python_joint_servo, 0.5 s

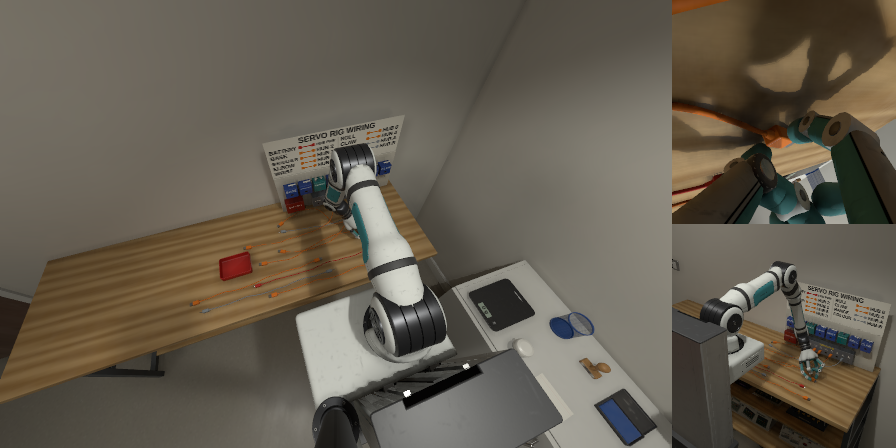R joints 3 70 86 135 -56 -25, 518 -170 21, -35 -56 -75, -39 -64 66, 38, tips 0 28 100, 17 -6 147, 16 22 108, -15 20 107, -17 -6 147. Torso joints 875. Camera 11 163 950, 53 -19 -83, -33 -95 0
arm.servo_j([0.055, 1.222, 1.506, 2.363, -0.972, -0.439])
arm.gripper.move(0.038)
arm.move_thumb(0.000, 0.028, 0.100)
arm.move_index(0.017, -0.006, 0.147)
arm.move_middle(0.016, 0.022, 0.108)
arm.move_ring(-0.015, 0.020, 0.107)
arm.move_little(-0.017, -0.006, 0.147)
torso.move(0.875)

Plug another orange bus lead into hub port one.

arm.servo_j([0.055, 1.231, 1.502, 2.360, -0.967, -0.436])
arm.move_index(0.008, -0.003, 0.143)
arm.move_ring(-0.015, 0.021, 0.107)
arm.move_little(-0.008, -0.003, 0.143)
